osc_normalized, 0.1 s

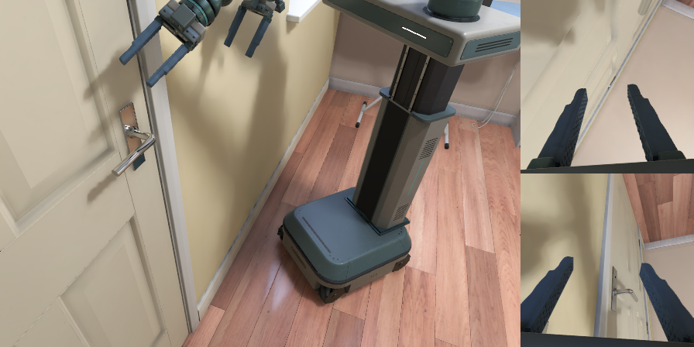R 608 -15 1228, 55 15 -82, -26 96 0, 80. L 908 215 1314, 83 33 -46, -56 61 -56, 48. Camera 1001 853 1602, -37 -66 -65, -89 45 4

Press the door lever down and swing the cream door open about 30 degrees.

[-0.002, 0.000, -0.065, 0.000, 0.000, 0.000, -1.00, 0.000, 0.000, -0.062, 0.000, 0.000, 0.000, -0.20]
